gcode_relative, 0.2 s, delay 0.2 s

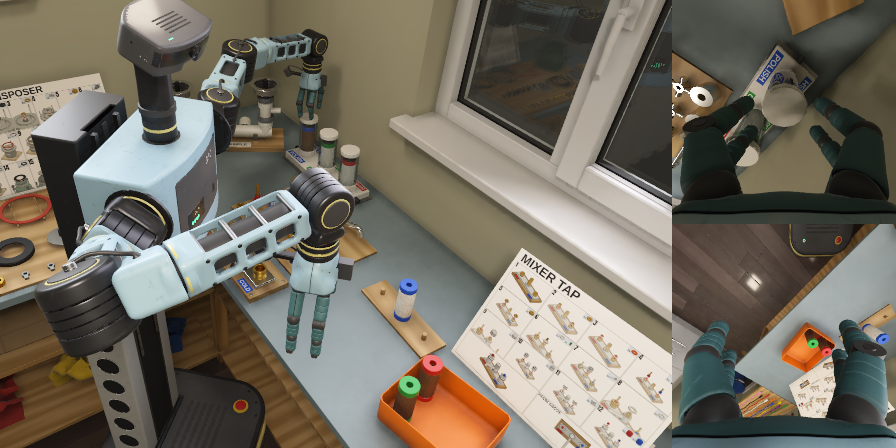R 401 -265 402, 0 0 -100, 0 100 0, 112, tips 19 -66 131, 19 66 131, -19 66 131, -19 -66 131. L 184 775 200, 0 0 -100, 11 99 0, 61, tips 18 39 131, 19 -39 131, -19 -39 131, -19 39 131. Base. Camera 488 -850 1061, -9 77 -63, 98 17 8

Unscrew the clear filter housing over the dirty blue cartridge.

T2 G91 G1 X-0.2 Y-0.1 Z-8.5 A0.0 B0.0 C0.0 S61.9
